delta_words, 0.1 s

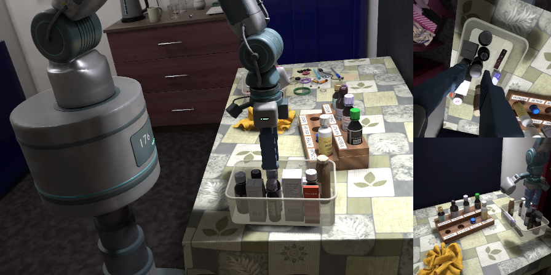R 75 482 816, 0 100 0, 19 0 98, 31. Base. Camera 625, -7 45 89, 99 15 0

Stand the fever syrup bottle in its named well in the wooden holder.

R right 1 B500500500
